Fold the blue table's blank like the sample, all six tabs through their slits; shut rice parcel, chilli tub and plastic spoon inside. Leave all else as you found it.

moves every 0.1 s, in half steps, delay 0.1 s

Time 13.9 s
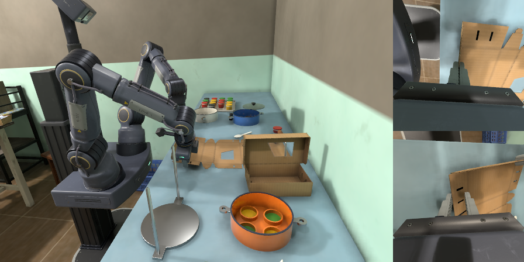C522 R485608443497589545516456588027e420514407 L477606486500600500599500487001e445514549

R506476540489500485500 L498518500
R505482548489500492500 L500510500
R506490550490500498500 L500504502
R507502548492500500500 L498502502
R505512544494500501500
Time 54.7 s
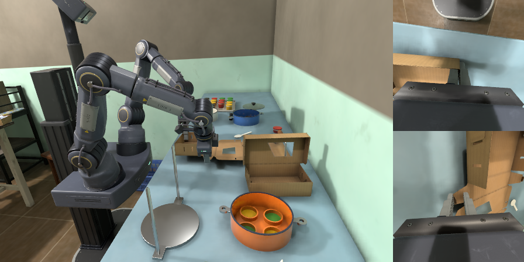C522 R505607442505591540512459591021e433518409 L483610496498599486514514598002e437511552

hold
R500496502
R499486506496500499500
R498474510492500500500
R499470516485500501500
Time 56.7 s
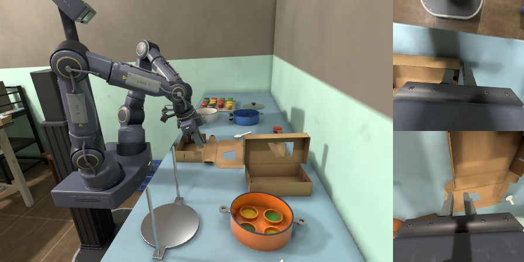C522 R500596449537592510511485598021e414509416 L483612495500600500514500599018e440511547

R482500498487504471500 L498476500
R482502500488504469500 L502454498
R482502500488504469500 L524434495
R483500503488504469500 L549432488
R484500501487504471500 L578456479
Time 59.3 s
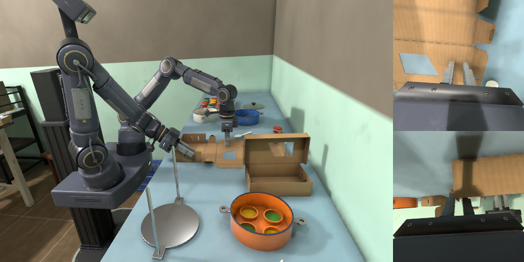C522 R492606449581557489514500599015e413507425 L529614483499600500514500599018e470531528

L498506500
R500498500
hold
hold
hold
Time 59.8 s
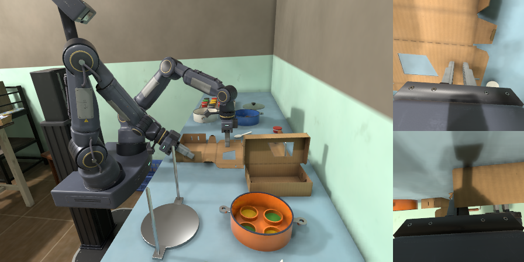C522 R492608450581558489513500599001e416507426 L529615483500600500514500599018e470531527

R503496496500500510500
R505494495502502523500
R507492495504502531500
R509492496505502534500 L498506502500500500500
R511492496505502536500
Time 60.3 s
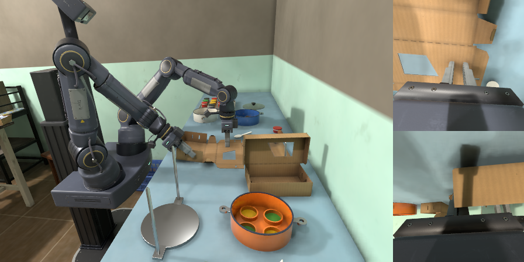C522 R493606449570571491513500599001e411507423 L529615483500600500514500599018e470531527

R513492496505502538500
R515492497504502540500
R515494497504502542500
R517496497507504548500
R521498496506504560500
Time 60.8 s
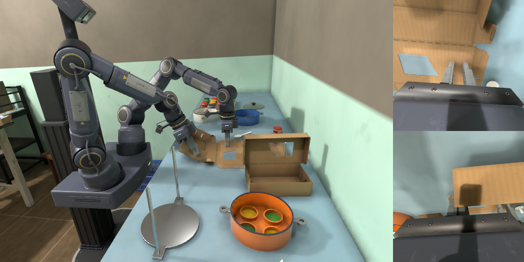C522 R497604448540591495513500599001e414508420 L529615483500600500514500599018e470531527

R525500499509502567500
R525504499509502569500
R523506498509502565500
R521510498508502561500
R518512500507500556500
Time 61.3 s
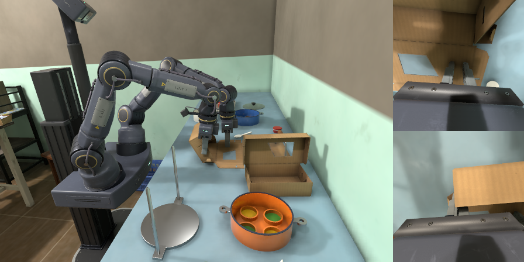C522 R503604448482598503513499599001e440518424 L529615483500600500514500599018e469531527

R516514499506500552500
R512514500506500542500 L498494502
R508512500504502531500 L498472502
R504510501502502519500 L495450515487500502492
R500506500501500506500 L492442537469500504500
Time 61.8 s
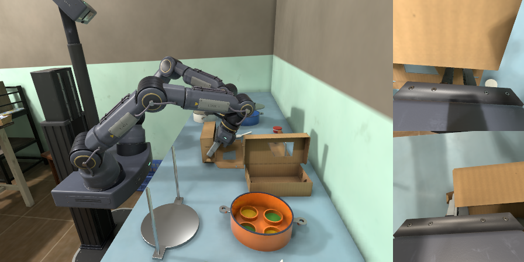C522 R507606447444583508514500599001e463539429 L529611483500600499514501599018e469531528

L490452561456500505482
L484468570450500506500
L469482565456500505500
L449498551471500504500
L440506535485500503500
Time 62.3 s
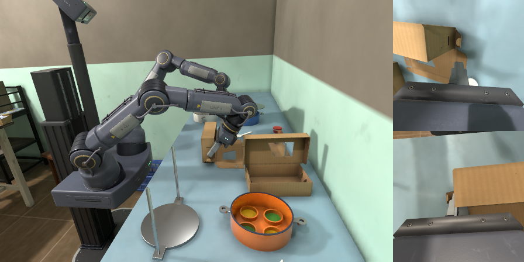C522 R507606447443582508513500599001e465541429 L524603498495593463513537592000e461525552

L444510523
L460508514
L480504506
hold
hold
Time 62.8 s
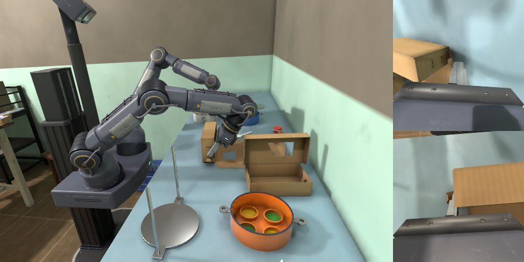C522 R507606447443582508513500599001e465541429 L514605503494591459512541590000e453521560

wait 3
L500498498
hold
L498498500
hold
hold
L497510493
L496522487
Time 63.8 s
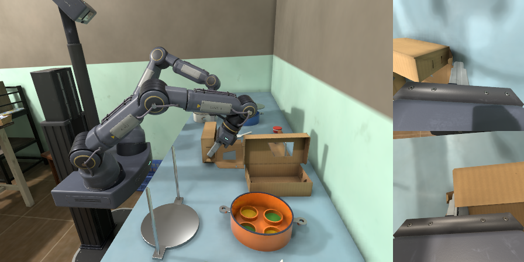C522 R507606447443582508513500599001e465541429 L514605503494591459512541590000e453521559

L495530483
L496530479
R498504502 L494514478
L496496481
L495488483500500498500
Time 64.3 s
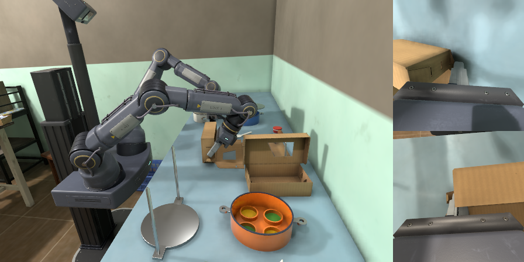C522 R507606447443582508514500599001e465541429 L514610498494591459512541590000e456522558

L497490483
L496494487
L496494487
L496494487
L496494487
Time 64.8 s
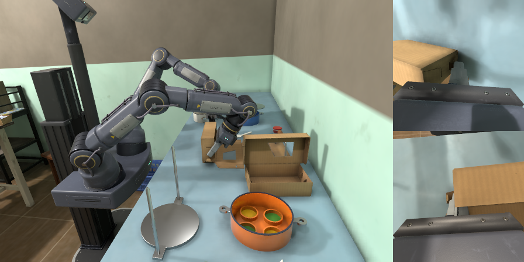C522 R507606447443582508513500599001e465541429 L513608494495591460513541590000e456521556

L498494491
L498494491
hold
L496498497
L497498505
L498498512
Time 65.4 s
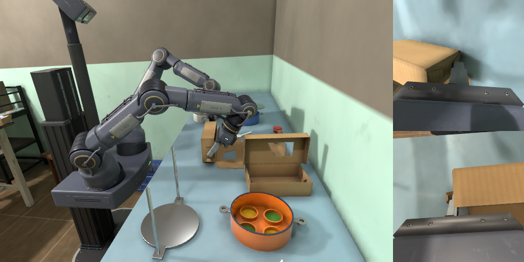C522 R507606447443582508513499599001e465541429 L513608493495592460512540591000e456521555

L500498512
hold
hold
hold
R496502501500500492500 L493490507508500500510
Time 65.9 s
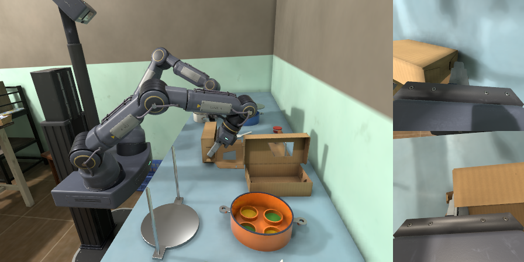C522 R507606447443582508513500599001e465541429 L513608495495591460512541590000e456521556

R494500501499500485500 L483478515516500499509
R489498502496502471500 L473464521523502497500
R485494503495502456500 L467456524528508493508
R479494504491500443500 L463450521528516493500
R475494503491500433500 L460448514524524493511
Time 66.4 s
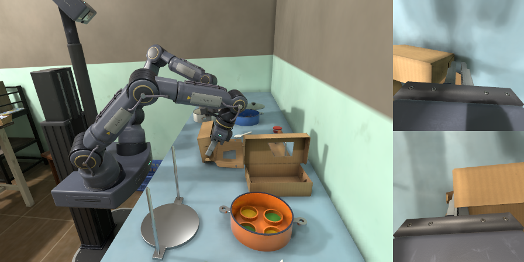C522 R506605447460591506514500599001e456530427 L509602499496596474515526595010e449517554

R473496505490500427500 L459450510520530494500
R471500502490500420500 L460448506518534493506
R473504503489500424500 L465450503515536495500
R473506503490500429500 L469450500515538495505
R477508503493500442500 L478458496511536494500
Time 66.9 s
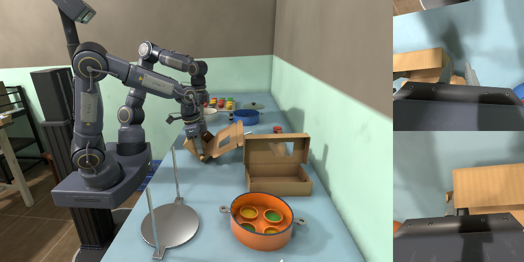C522 R499604448525597496514500599001e422510421 L499588502498600492542508590027e440512554

R481508504495500456500 L485466493507530495500
R485508503495500464500 L491472494505526497500
R487508502495500466500 L493474494503524496500
R487508502496500469500 L493470493503528496504
R489508502496500471500 L496466489503534495500
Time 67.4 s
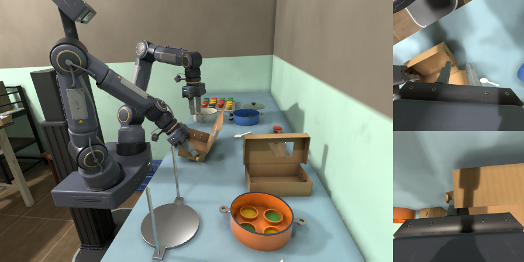C522 R495606449563577492513500599001e409507424 L495579500501600499565500576032e438511554

R490510500496500471500 L499462485503540495503
R492508500497500475500 L502458482503544495500
R496508501498500481510 L502454478501548494503
L505454476501552494500
R500502500 L507456477501552494500
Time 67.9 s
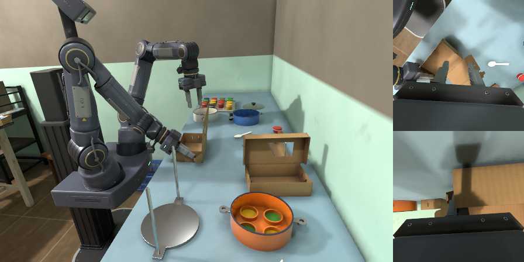C522 R492607449580559490513500599001e413507429 L496569496506600500588494547042e438511553

L515462475503552495500
R500496500 L524468472503552495500
R500482500 L530484471503546496500
R498464500500500502514 L534496474502538498500
R497458495500500512500 L528502481502526498500
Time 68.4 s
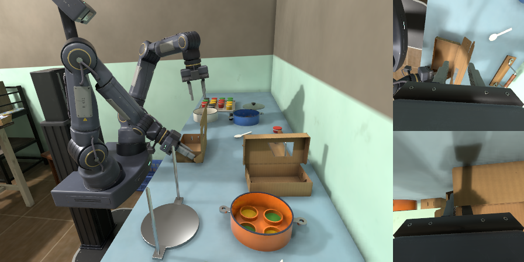C522 R493607449580559490513500599011e413507428 L501560489510599499599490503042e443513548

R497466493499498524500 L519502487502516498500
R497470495500494531513 L514500491500512498500
R495476495501492537500 L510500492500508500500
R493484493500494541500
R493492494500492543508 L498500500
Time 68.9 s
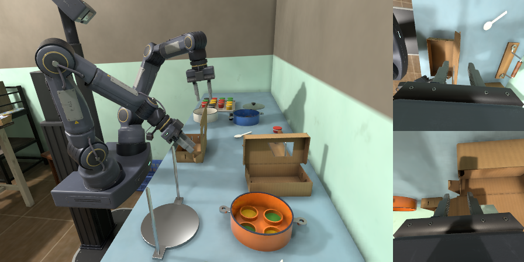C522 R492598448567574492510502599038e401507418 L507561486510599498599490487042e449515544

R493494494500492539500
R493494496500494531500
R494498499500496518500
R496500501
hold
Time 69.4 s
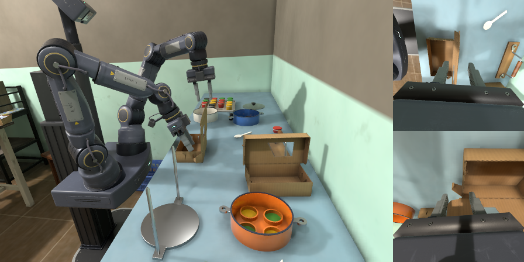C522 R491596446543590495504504600046e404507418 L507561486510599498599490487042e449515544

hold
R504510501
R511524498
R519538498
R523548497500500502500
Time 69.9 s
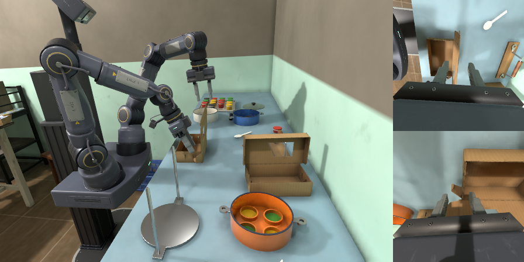C522 R492599446542590495503504600046e406507419 L507561486510599498599490487042e449515544

R521544498
R515534499500500500490e536506513 L498500502500500500491
R507518504500502498500 L500506502502500502500
R505506507502506498479 L502516500501498504489
R505500507504508499500 L502536500e515508505
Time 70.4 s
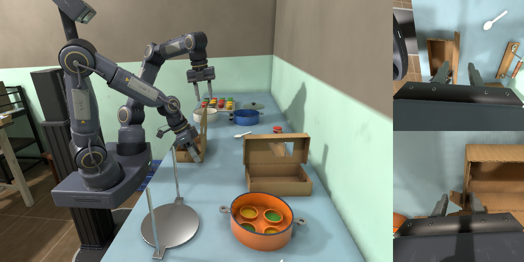C522 R497609446542591494504504600042e416508424 L507562486510600499599490487035e449515544

R507498504504510499487 L502552500
R507498506504510499500 L502550502
R506498509504508499500 L502532500
L500514500
hold
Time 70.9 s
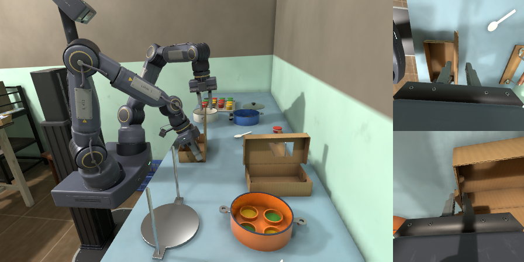C522 R499609448542591495512500599015e417508426 L508572486508600499599492487031e452517546

hold
R498500500500500500492
hold
hold
hold
R498498502500500500503
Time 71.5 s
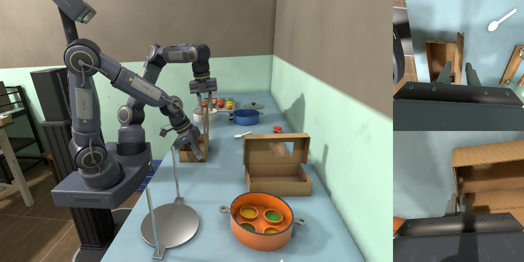C522 R499609448542591495512500599005e418508426 L508573486508600499599492487031e452517546

hold
R498498500500500500495 L498500502500500500469
hold
L498498500
L498498500
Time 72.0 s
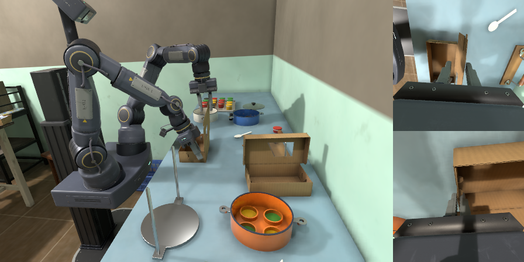C522 R499609448542591495512500599004e418508426 L508573486508600499599492487031e452517546

hold
hold
hold
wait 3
R499498506 L512498502
R500498510 L527500506
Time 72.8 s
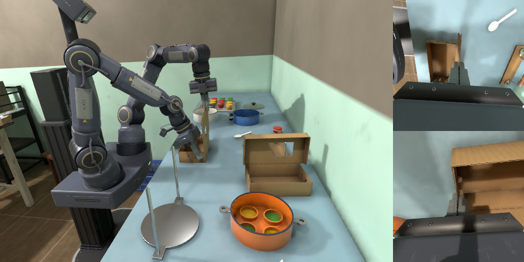C522 R499609448542591495513500599002e418508426 L508573486508600499599492488001e452517546

R501500516 L547508509
R500500518 L561516510500500498500
R501498525 L569528514
R503498527 L572540517500500498500
R502498529 L568556518500500498500
